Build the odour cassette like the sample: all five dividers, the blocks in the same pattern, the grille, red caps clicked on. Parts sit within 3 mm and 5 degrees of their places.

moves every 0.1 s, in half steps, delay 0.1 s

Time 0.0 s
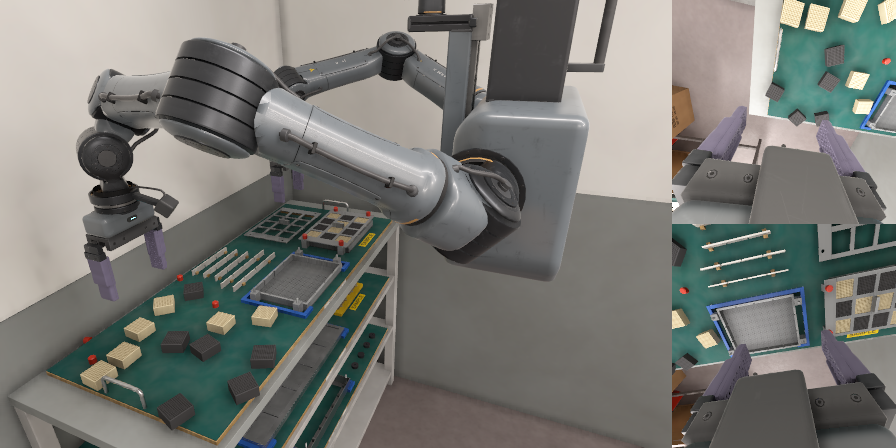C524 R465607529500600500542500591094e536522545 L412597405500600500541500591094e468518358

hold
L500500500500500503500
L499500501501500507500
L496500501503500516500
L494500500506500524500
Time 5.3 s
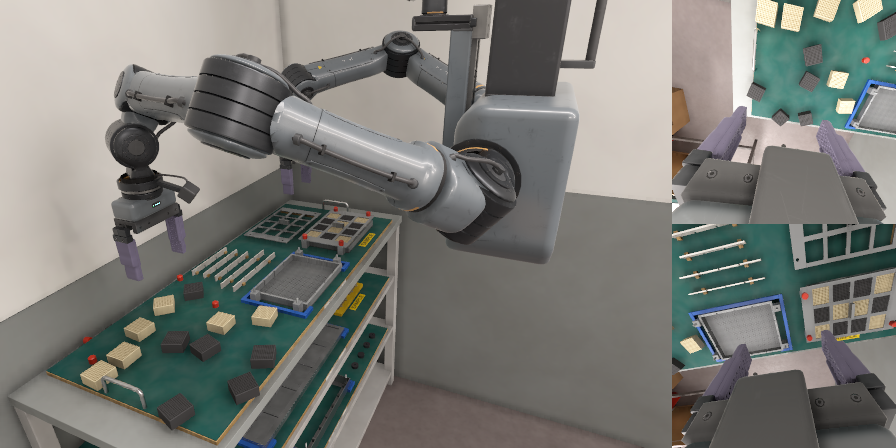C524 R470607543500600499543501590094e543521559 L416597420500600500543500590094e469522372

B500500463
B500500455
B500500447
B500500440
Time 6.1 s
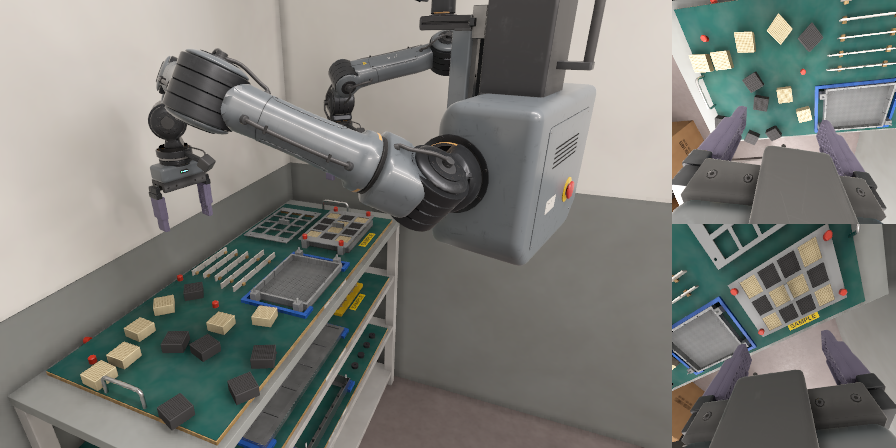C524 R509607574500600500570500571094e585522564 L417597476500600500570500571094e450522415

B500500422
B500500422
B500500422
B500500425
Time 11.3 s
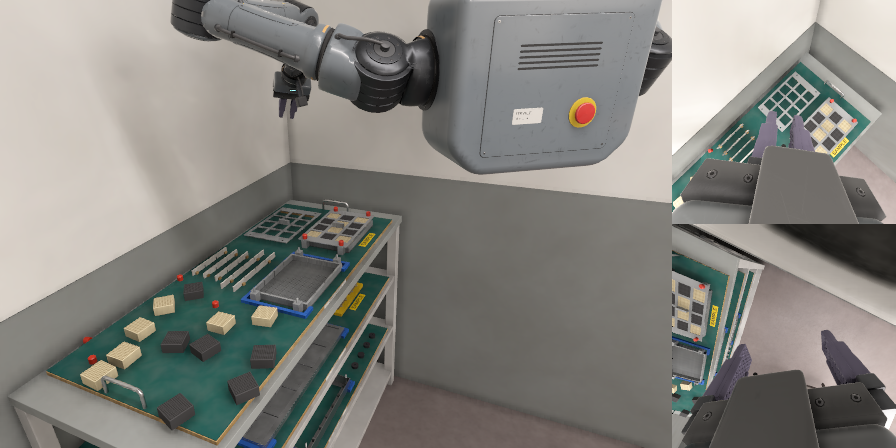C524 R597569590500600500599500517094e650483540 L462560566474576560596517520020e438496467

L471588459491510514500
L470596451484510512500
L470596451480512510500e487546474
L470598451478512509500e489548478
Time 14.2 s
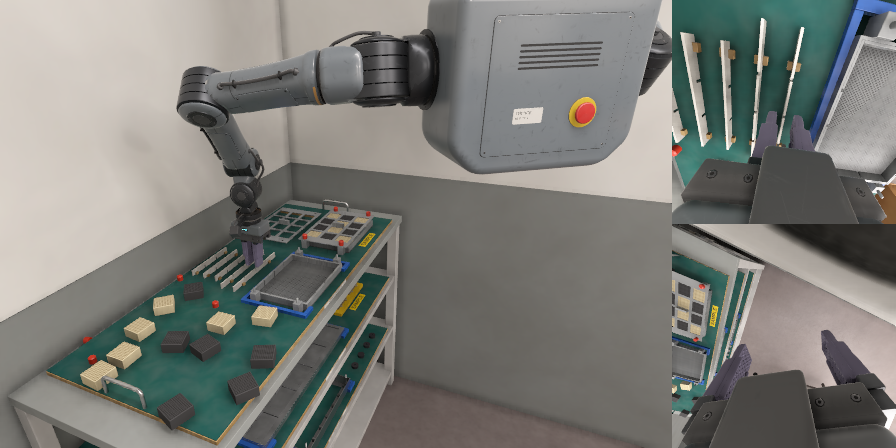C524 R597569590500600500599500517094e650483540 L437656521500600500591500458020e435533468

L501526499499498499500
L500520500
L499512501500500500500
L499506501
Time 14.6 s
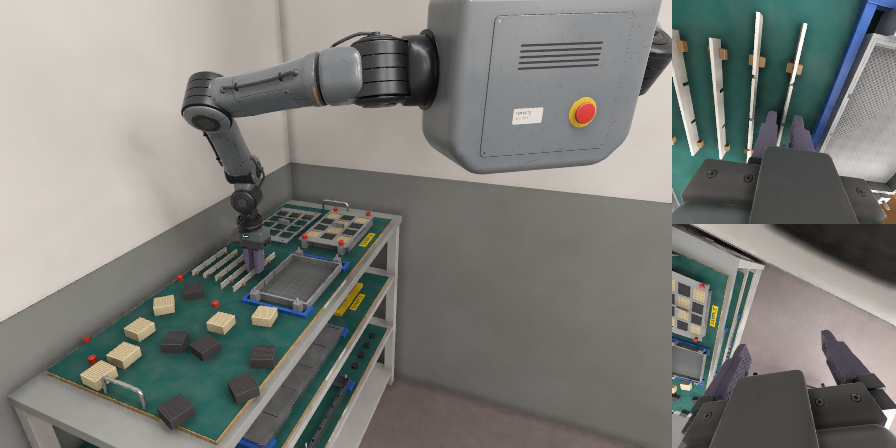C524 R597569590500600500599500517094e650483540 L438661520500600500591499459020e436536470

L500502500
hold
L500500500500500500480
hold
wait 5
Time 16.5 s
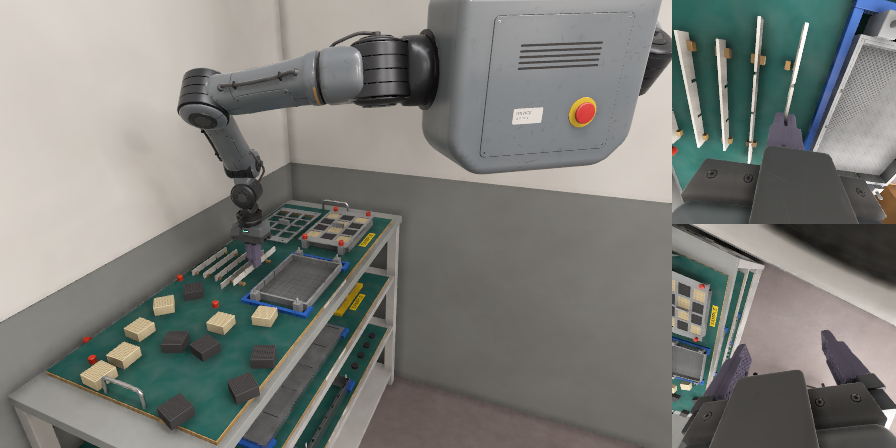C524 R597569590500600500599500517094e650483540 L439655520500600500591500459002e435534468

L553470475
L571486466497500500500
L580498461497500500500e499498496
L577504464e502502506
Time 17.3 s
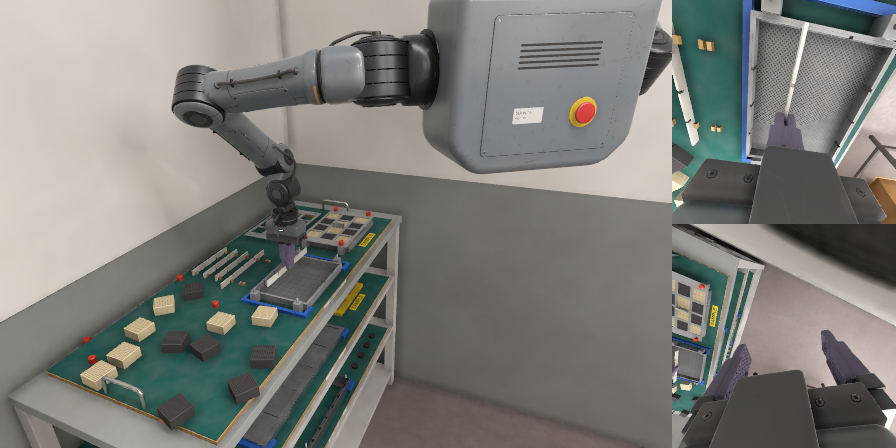C524 R597569590500600500599500517094e650483540 L463653508499600498591500458002e434533464

L501514499
hold
hold
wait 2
L501504501500500503500
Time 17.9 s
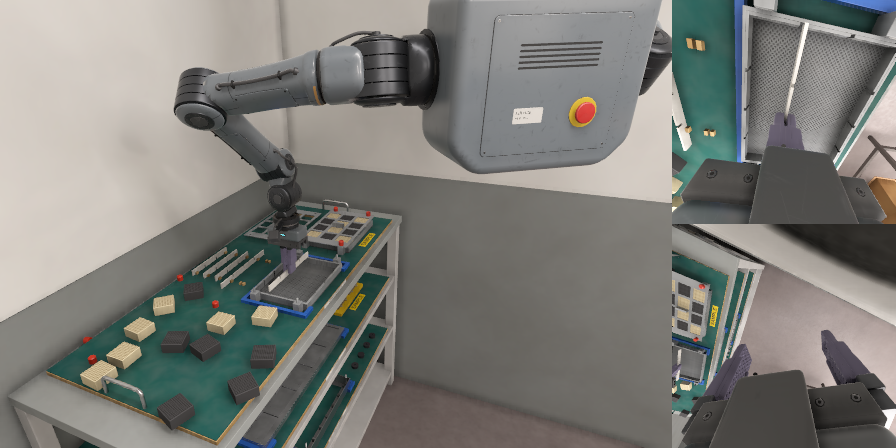C524 R597569590500600500599500517094e650483540 L464654508499600497591500458002e434533465

L500510503
L500508503500498500500
L500504500
L499502499500498500500
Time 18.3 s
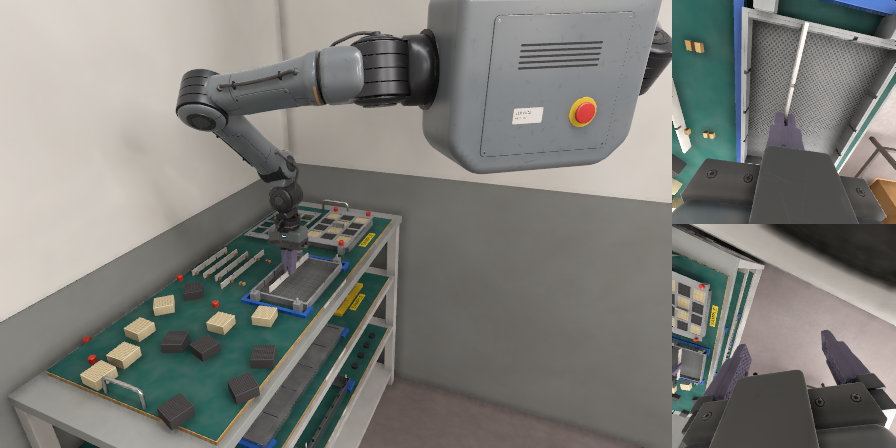C524 R597569590500600500599500517094e650483540 L464656509498600498591501459002e434534466

L499502501500498500500
L500504503
L501506501503500500500
L501504501
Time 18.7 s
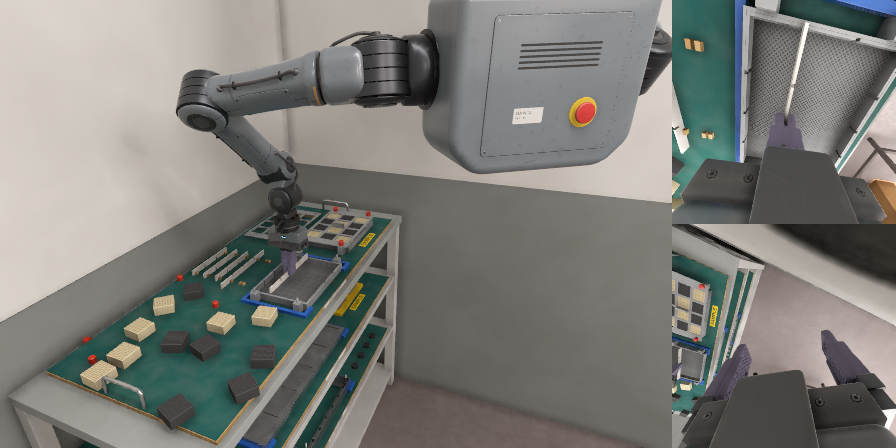C524 R597569590500600500599500517094e650483540 L464657509498600498591501460002e435535466

L499502501501502499500
L498502504501504499500
hold
L499502499503500500500
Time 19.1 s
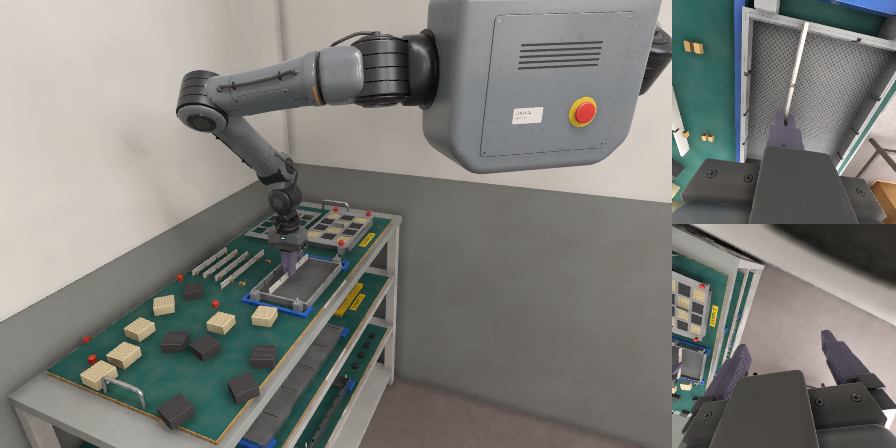C524 R597569590500600500599500517094e650483540 L463657509499600499591501458002e435535466

L500502497
L500502497501500499500
hold
hold
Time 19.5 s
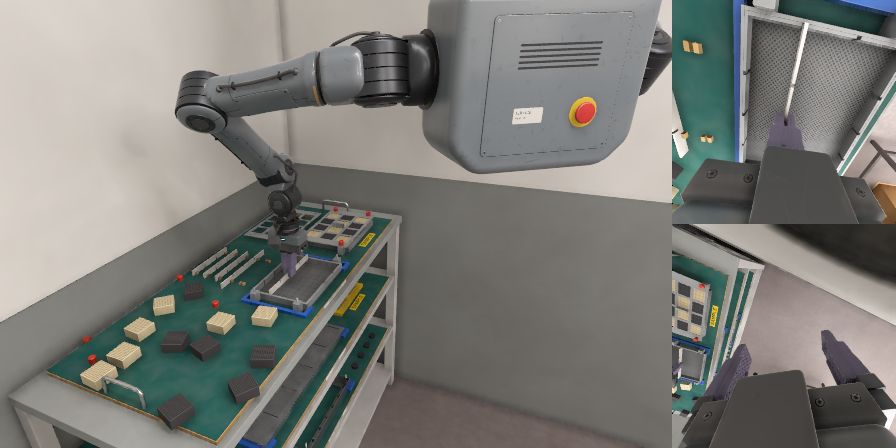C524 R597569590500600500599500517094e650483540 L463658509499600500591501458002e434535465

hold
L500502500
L500506500
L500512500
L500514500
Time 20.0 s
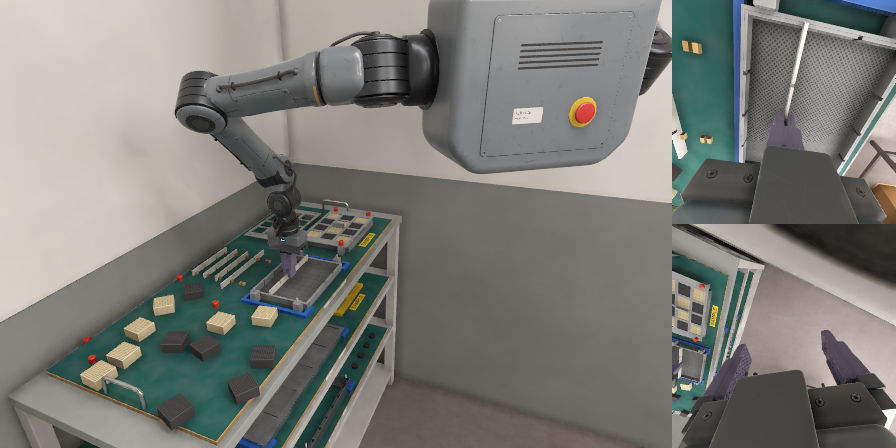C524 R597569590500600500599500517094e650483540 L463658509499600500591501458002e434535465

L500510500
L501506501500500500518
L500504500
hold
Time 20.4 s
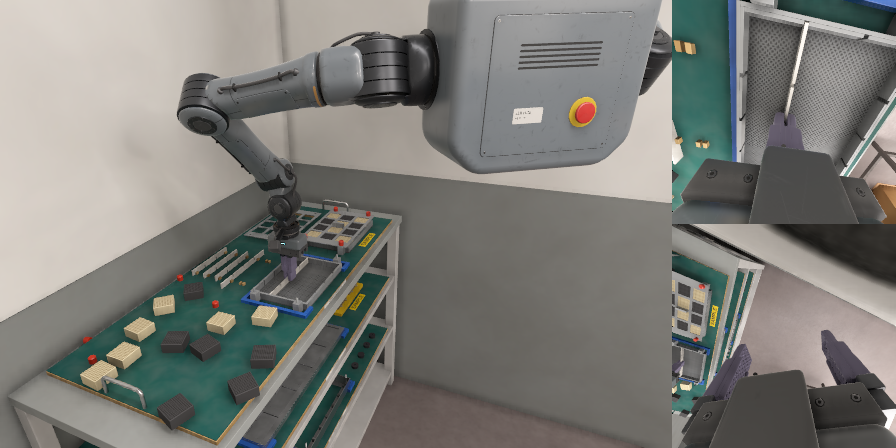C524 R597569590500600500599500517094e650483540 L463661509499600500591501458002e435536466

hold
hold
hold
L501498501
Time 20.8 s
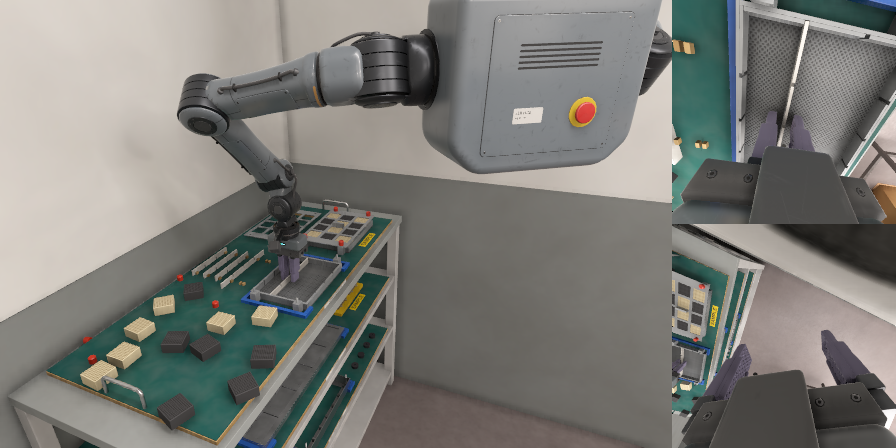C524 R597569590500600500599500517094e650483540 L463661509499600500591501458020e435536466

L499486501
L496474504
L481464509
L462462518
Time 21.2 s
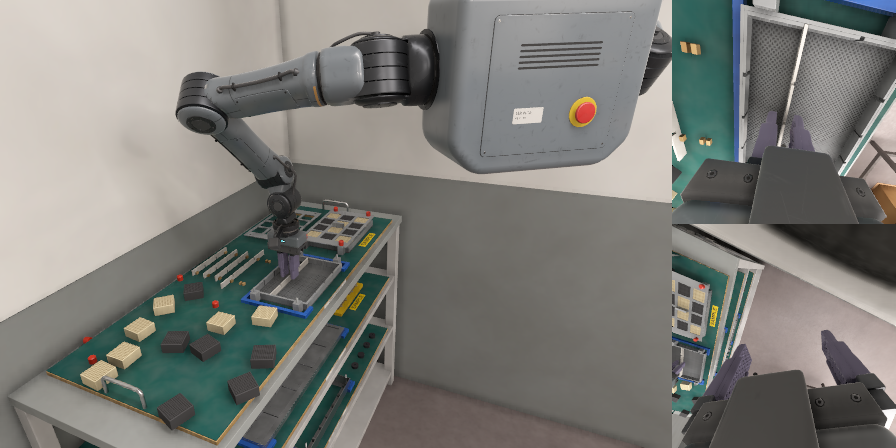C524 R597569590500600500599500517094e650483540 L462657509499600500591501458020e434534464

L435474529
L414488539e500488506
L402496544e503492519
L404500545
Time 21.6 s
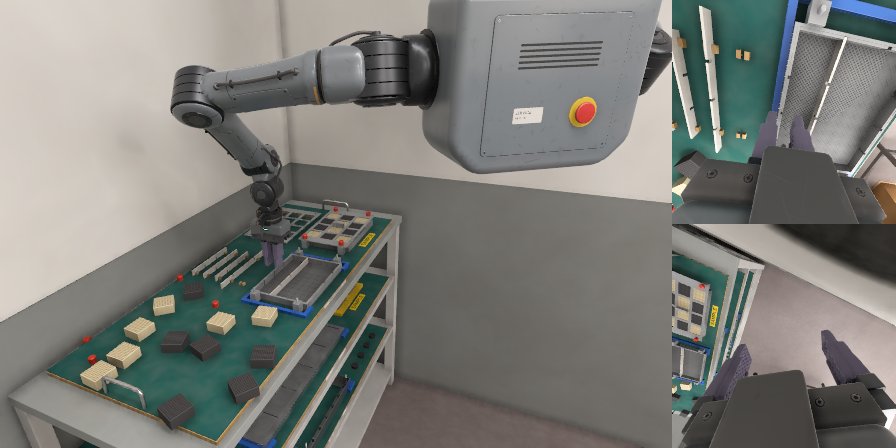C524 R597569590500600500599500517094e650483540 L447652516500600500591500458020e434531464

L416508537
L432512531
L458516519500500500500
L481514509
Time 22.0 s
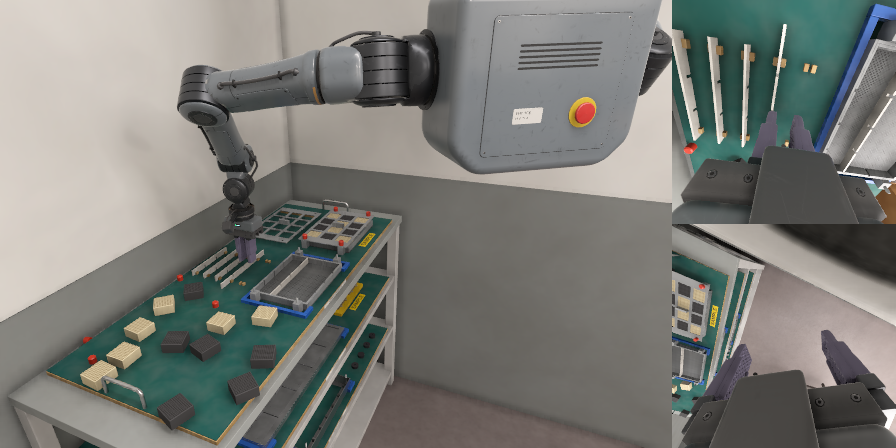C524 R597569590500600500599500517094e650483540 L431653524500600500591500458020e435533469

L493510501
hold
hold
hold
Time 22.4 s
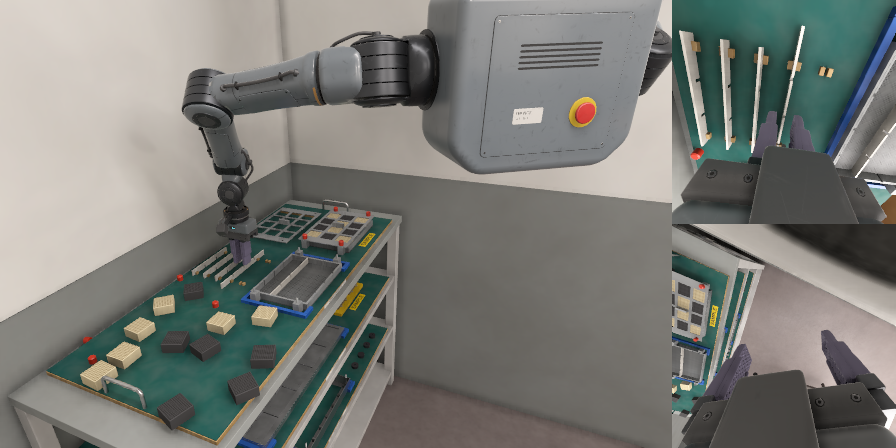C524 R597569590500600500599500517094e650483540 L428655525500600500591500458020e436534471

L501506501
L501514501
L503522500
L501526499
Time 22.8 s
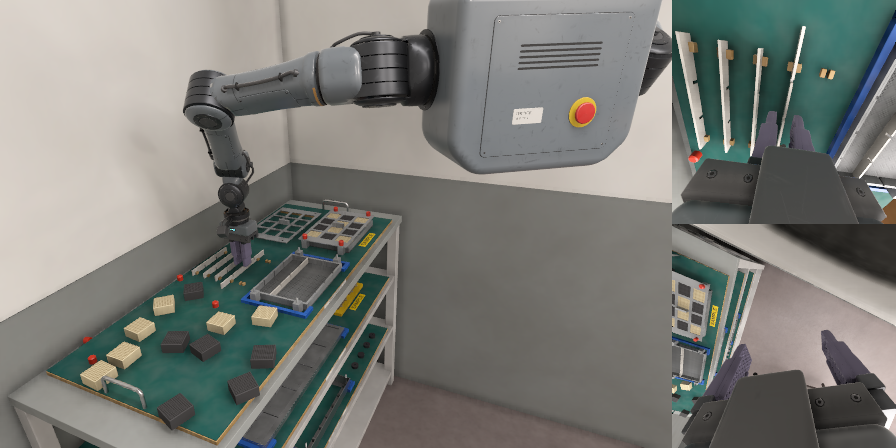C524 R597569590500600500599500517094e650483540 L429658525500600500591500458020e437536472

L500522500
L499512501
L500506500
L500502500
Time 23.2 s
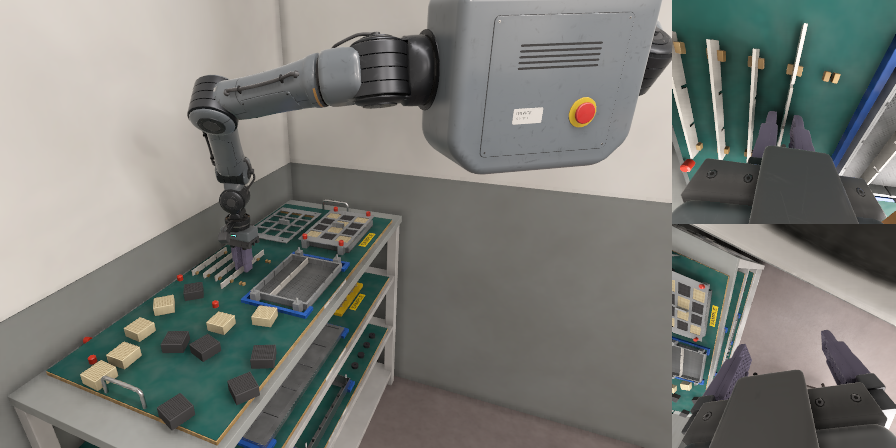C524 R597569590500600500599500517094e650483540 L429662525500600500591500458020e438538474

hold
L499498501500500500480
hold
L500500500
hold
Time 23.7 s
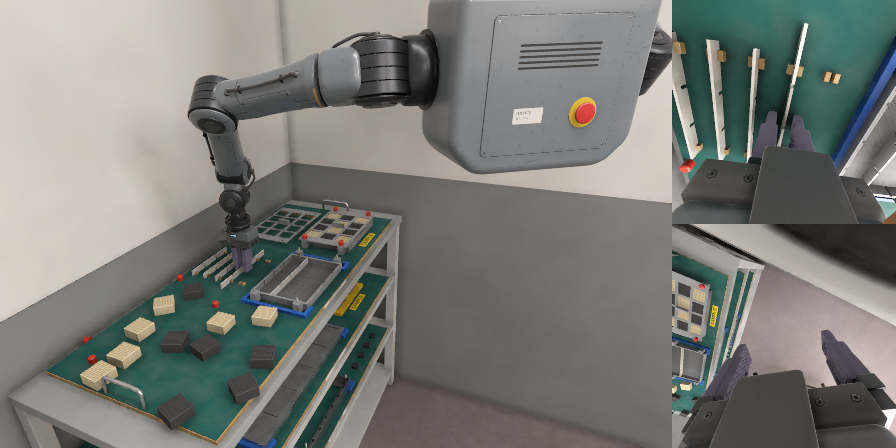C524 R597569590500600500599500517094e650483540 L428662525500600500591500458020e438538474

hold
hold
hold
hold
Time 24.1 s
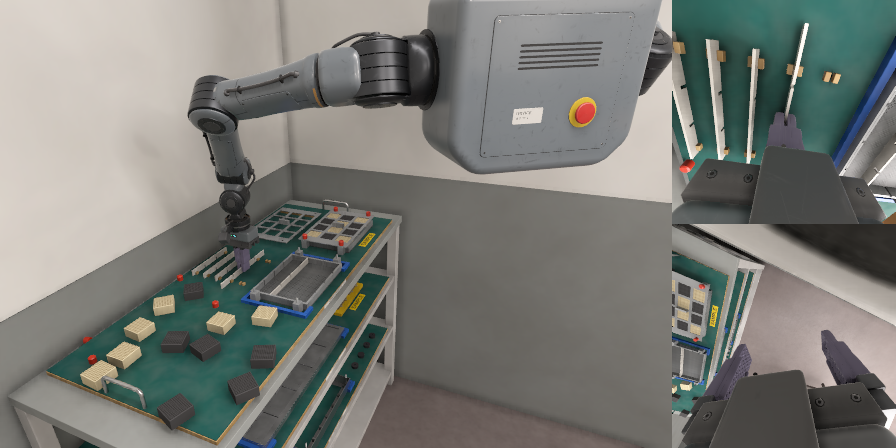C524 R597569590500600500599500517094e650483540 L429662525500600500591500458002e438538474

L500488500
L501476499
L506460498
L515450492e487466479
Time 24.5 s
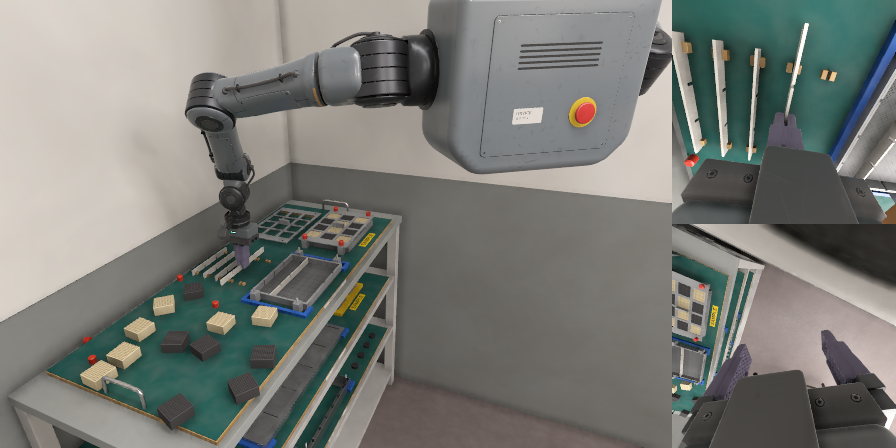C524 R597569590500600500599500517094e650483540 L429656525500600500591500458002e436535471

L534456484e487470477
L555470475497500500500e489484467
L576488465e492494473
L586498458
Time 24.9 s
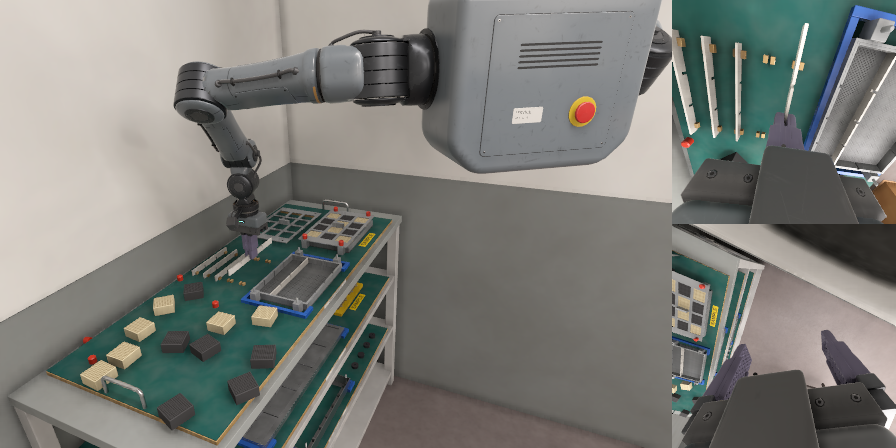C524 R597569590500600500599500517094e650483540 L438650520499600499591500458002e434531466

L590500460
L589500459497500500500
L589500459
L587502460
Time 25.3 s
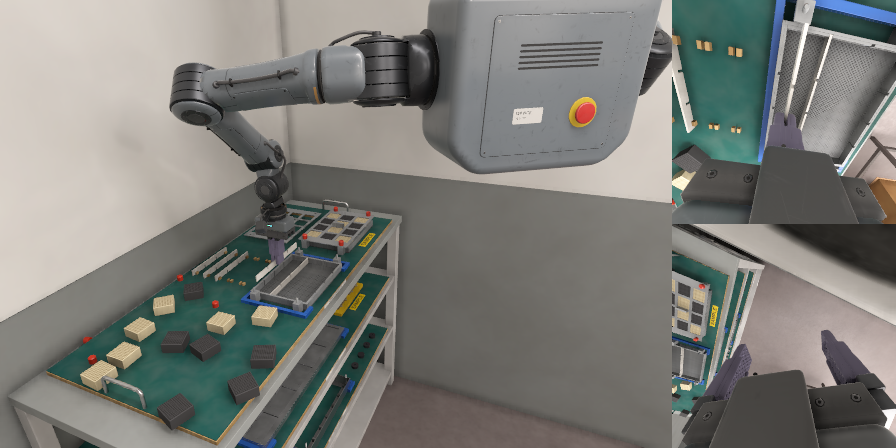C524 R597569590500600500599500517094e650483540 L460649510499600498591500458002e433531462

L580506464499500501500
L567510470e507510523
L542516481e508508525
L520520490499500499500
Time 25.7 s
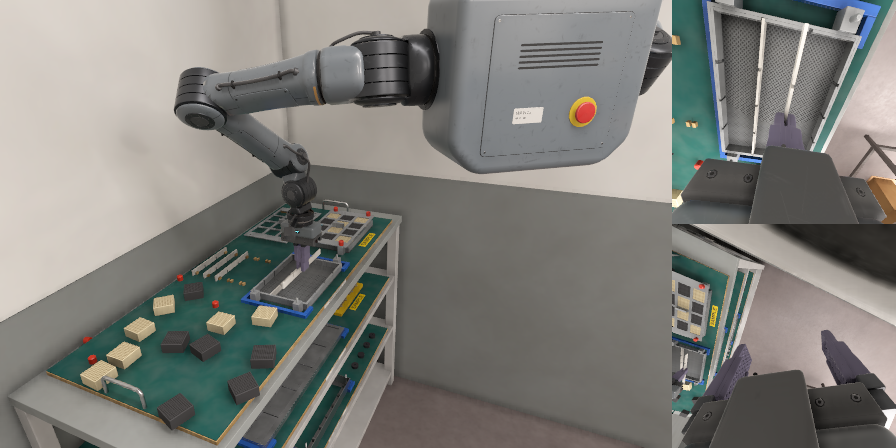C524 R597569590500600500599500517094e650483540 L475652504498600498591501458002e434534467

L507520496
L501514499
L500506500
L500502500
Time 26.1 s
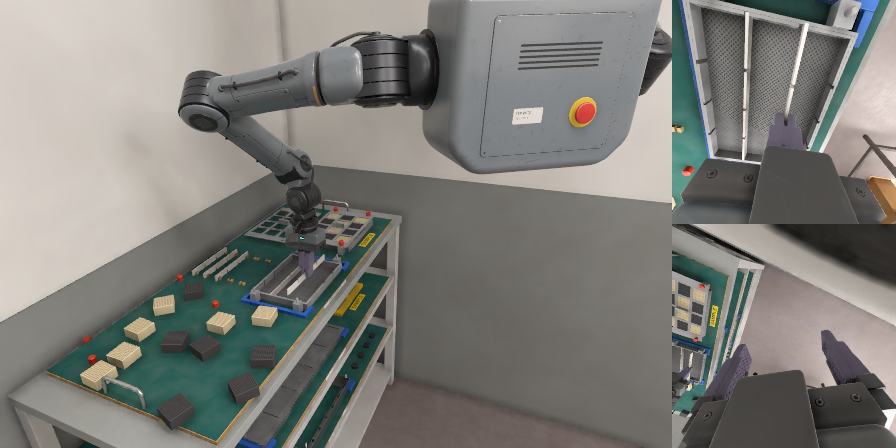C524 R597569590500600500599500517094e650483540 L476655503499600497591500458002e435535468

hold
hold
L499504501501500501500
L499508501
L500506500501498501500
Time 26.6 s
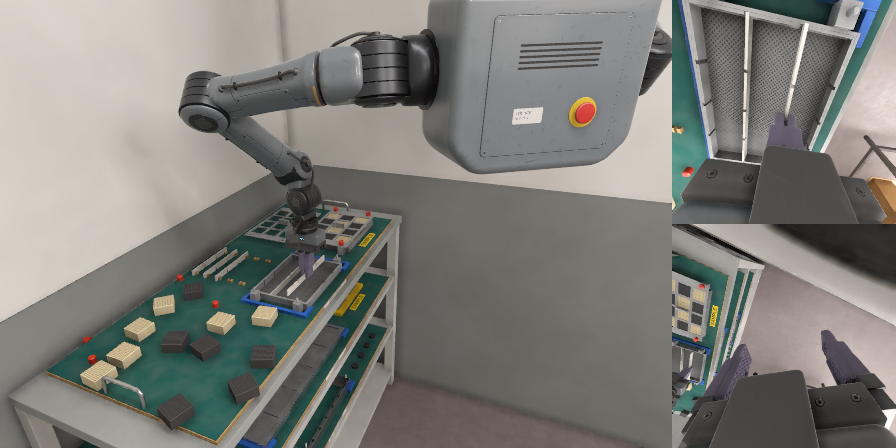C524 R597569590500600500599500517094e650483540 L475656503498600497591500458002e435535468

L499502501
L497502500
L499504501500498500500
L501506501
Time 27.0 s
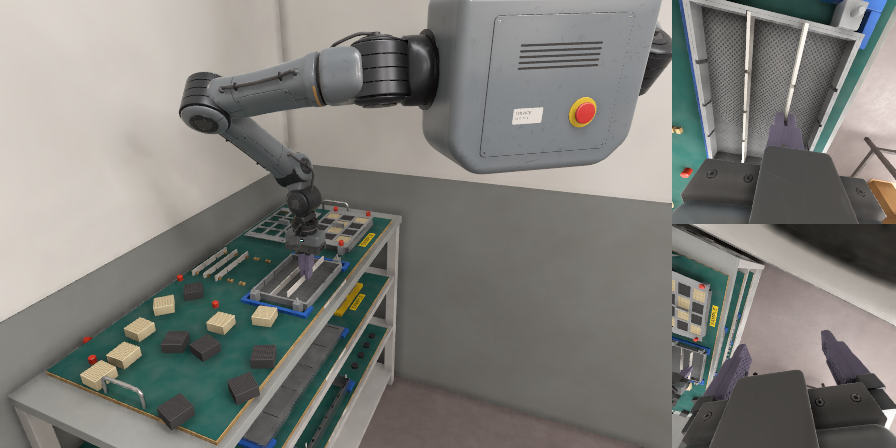C524 R597569590500600500599500517094e650483540 L475656503498600498591501459002e435536468

L501506501503500500500
L500504503503502500500
hold
L499502501501502499500
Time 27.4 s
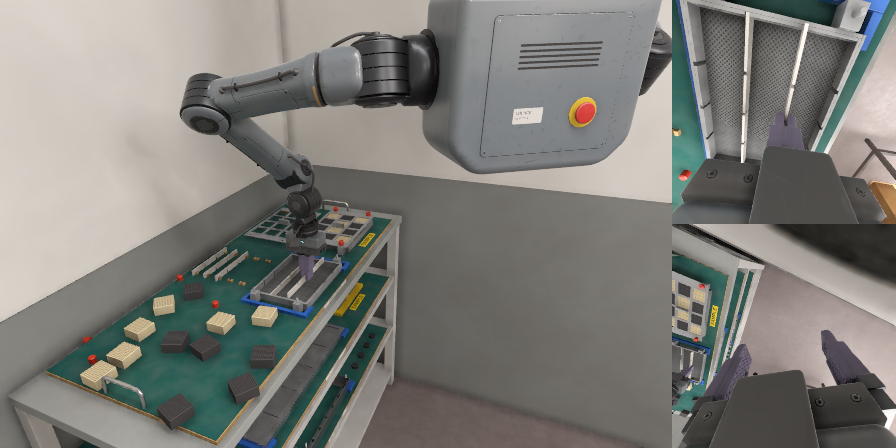C524 R597569590500600500599500517094e650483540 L475657504498600499591502459002e436536469

hold
L499502501504502499500
L500504497
L500502497501500499500
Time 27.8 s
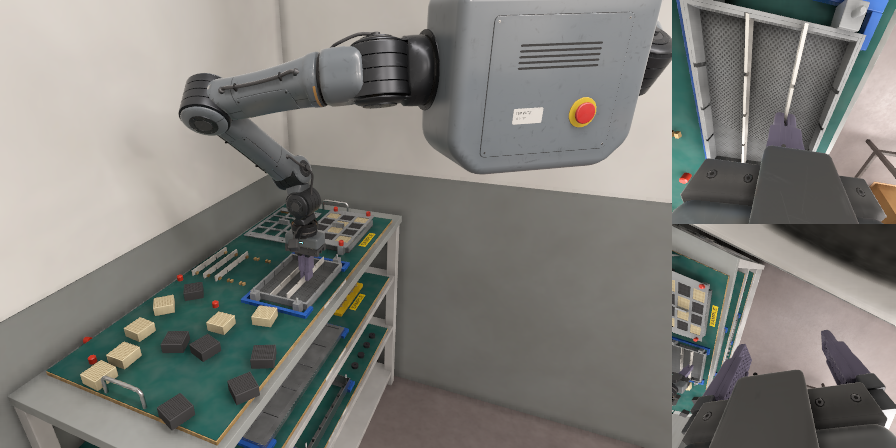C524 R597569590500600500599500517094e650483540 L475658503498600500591502458002e435536467

hold
hold
hold
L501504501
L500506500
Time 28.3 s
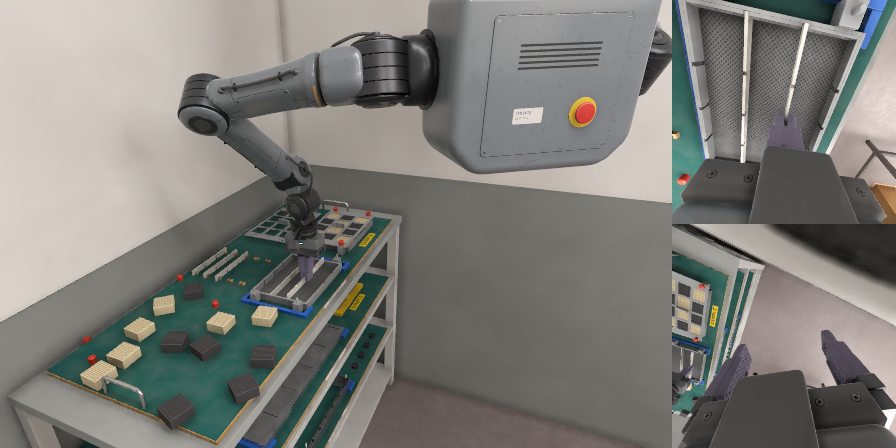C524 R597569590500600500599500517094e650483540 L475658503499600501591501458002e435537467

L500510500
L500512500
L500512500
L500508500500500500518
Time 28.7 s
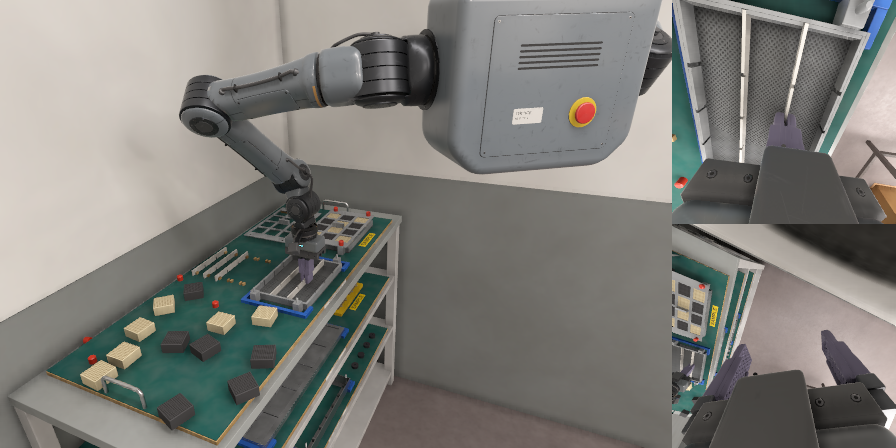C524 R597569590500600500599500517094e650483540 L475660504499600501591501458002e436538468

L500504500
hold
hold
hold
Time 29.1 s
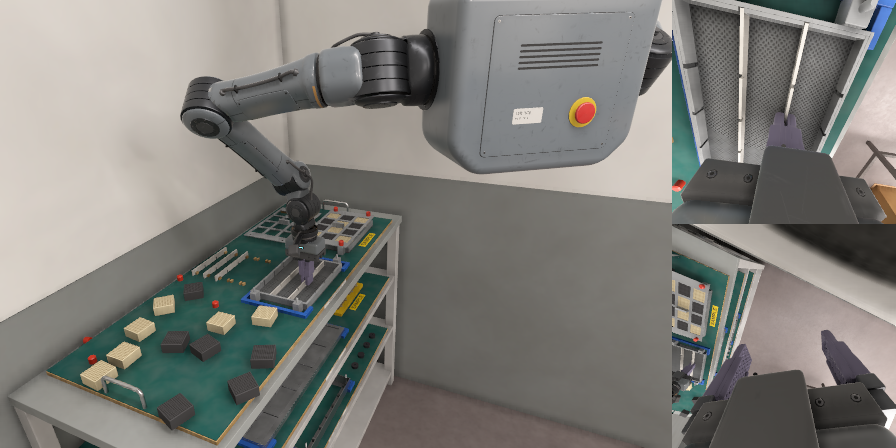C524 R597569590500600500599500517094e650483540 L475661504499600501591501458006e436538468

hold
L500498500
L500486500
L496474501
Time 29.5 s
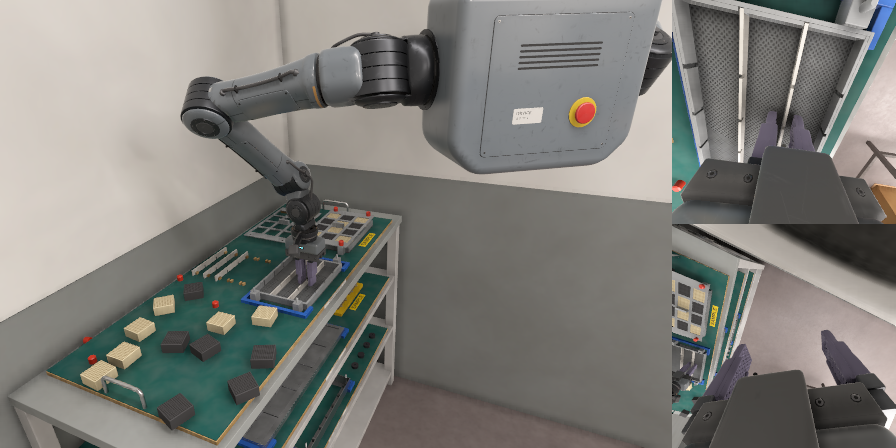C524 R597569590500600500599500517094e650483540 L475661504499600501591501458020e435537468

L483464507501500501500
L464460516503500503500
L437472529504500504500
L417488539505500506500
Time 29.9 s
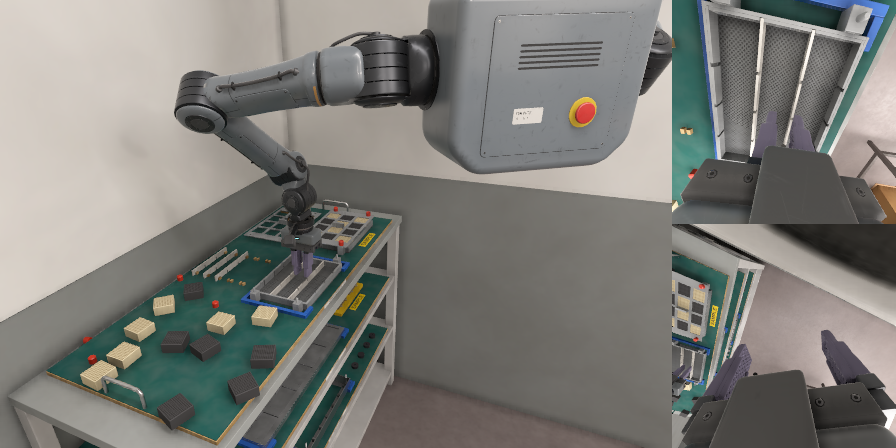C524 R597569590500600500599500517094e650483540 L471654505498600502591503458020e434534464

L407496543507500507500e498488491
L402498544508500509500e498488494
L399500546508500509500e499494499
L401500545507500507500e500496503
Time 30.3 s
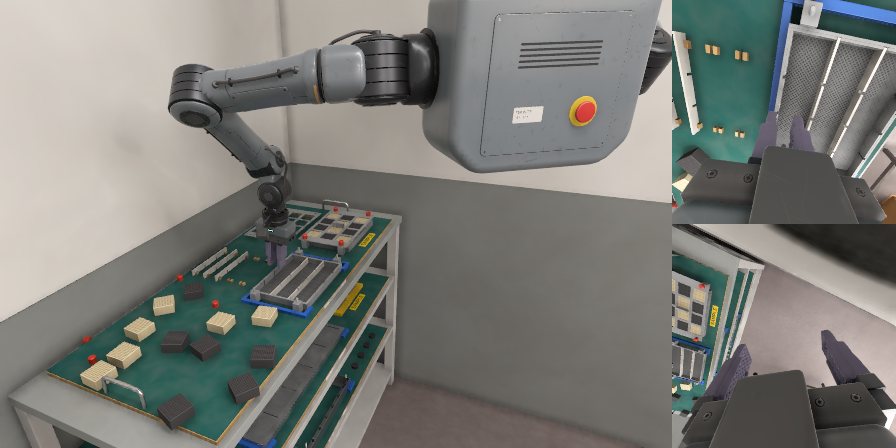C524 R597569590500600500599500517094e650483540 L449652516492599507590510459020e433531461

L401498545508500509500
L404500545508500509500
L416508537507500507500
L433512530505500506500
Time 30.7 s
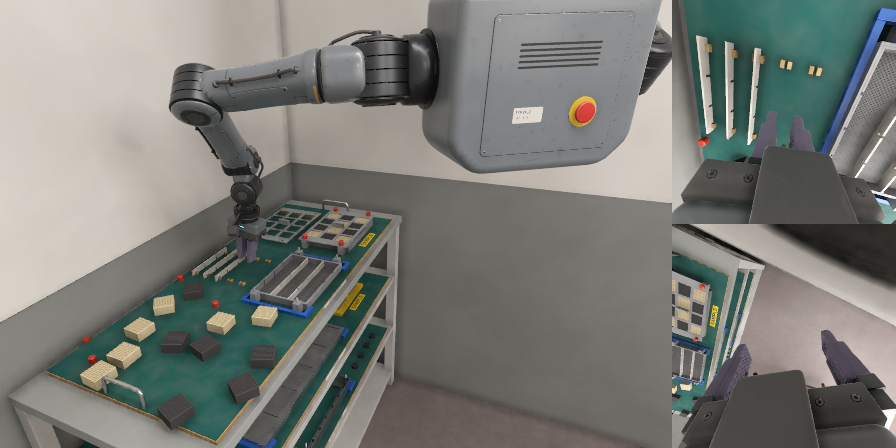C524 R597569590500600500599500517094e650483540 L429652524487598512590517459020e433531463

L459514517
L484514509
L494510502501500501500
hold
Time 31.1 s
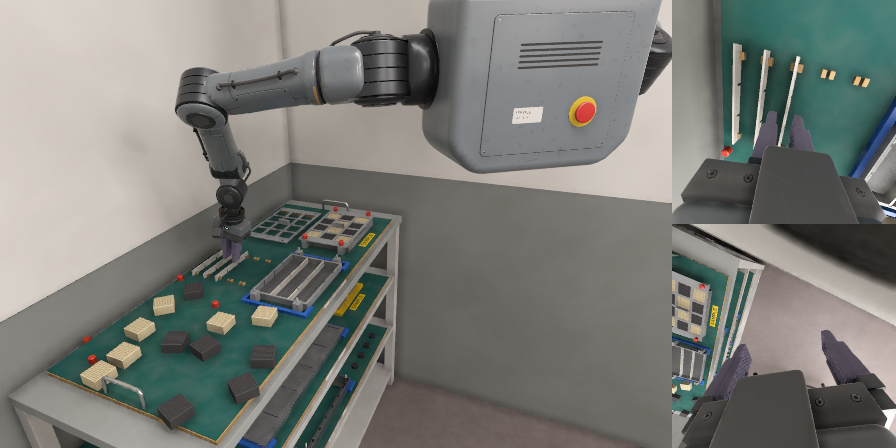C524 R597569590500600500599500517094e650483540 L419655529484598514589520460020e434534466

L501500499
hold
hold
hold
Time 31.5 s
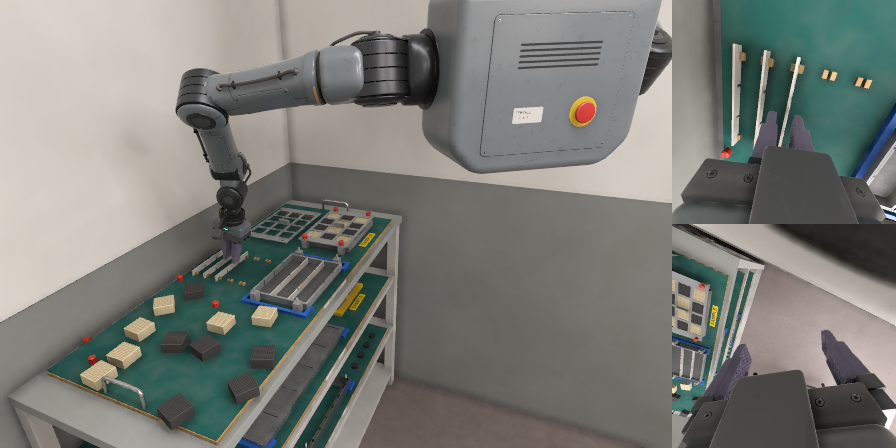C524 R597569590500600500599500517094e650483540 L419655529484598515589521460020e434534466

hold
Le499512490
Le498520480
Le500522484
Le500520482
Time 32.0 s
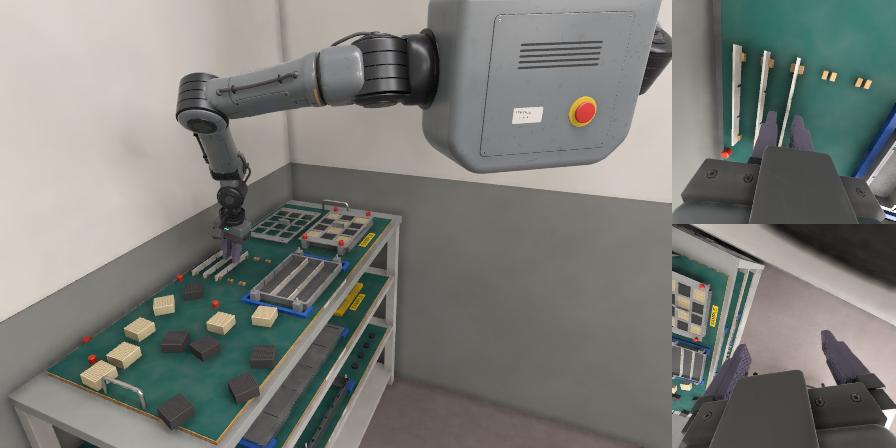C524 R597569590500600500599500517094e650483540 L420655529484598514589521460020e434537463

Le501522483
Le501524483
Le502522485
Le502520485
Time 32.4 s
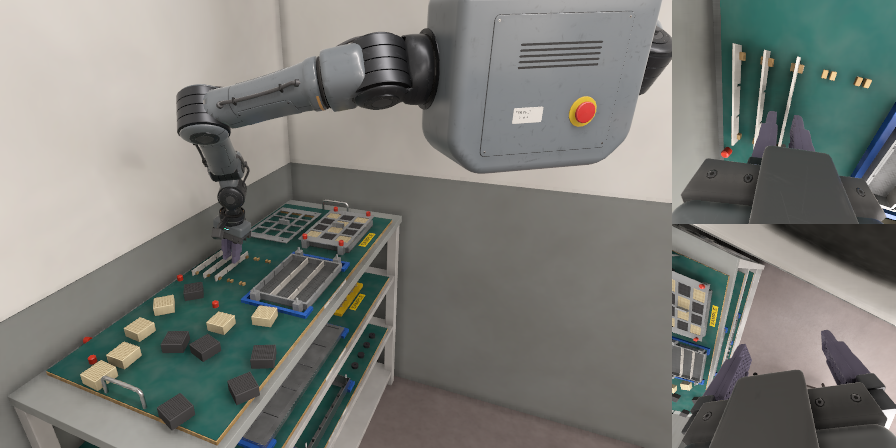C524 R597569590500600500599500517094e650483540 L419655529484598514589521460020e434541460

Le504522486
Le504524486
Le505524485
Le506526486
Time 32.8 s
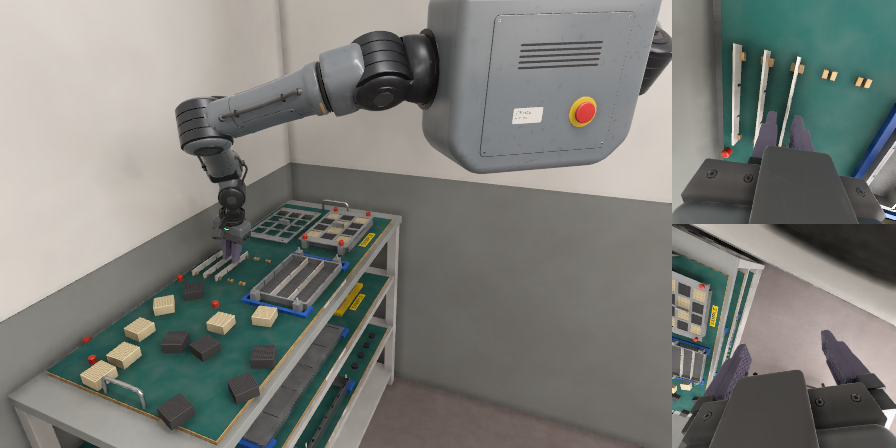C524 R597569590500600500599500517094e650483540 L419655529484598514589521460020e435547456

Le506526486
L499500501e508526488
Le509528486
Le511530488
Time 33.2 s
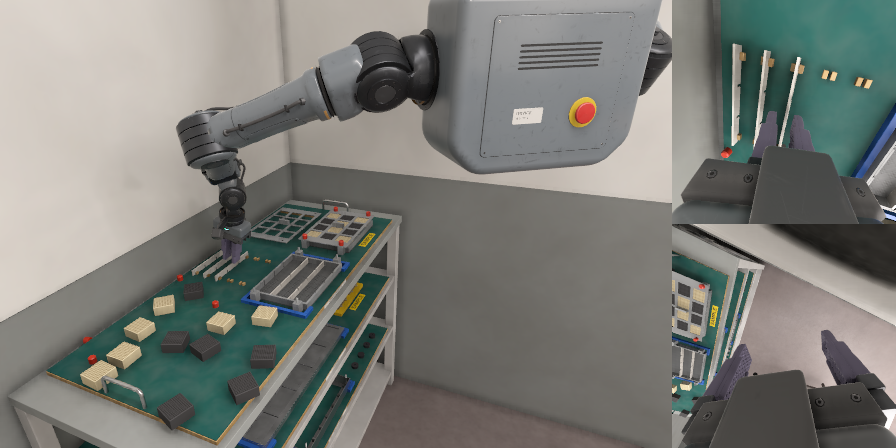C524 R597569590500600500599500517094e650483540 L419655529484598514589521460020e437551454

Le512532487
Le515534487
Le516534488
Le518536487
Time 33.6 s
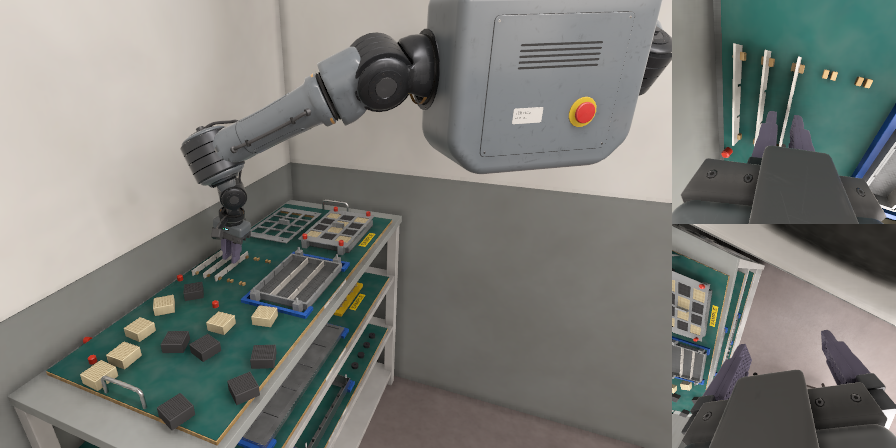C524 R597569590500600500599500517094e650483540 L419655529484598514589521460020e439558451

Le520540490
L500500500e523542490
Le527542492
Le530542495
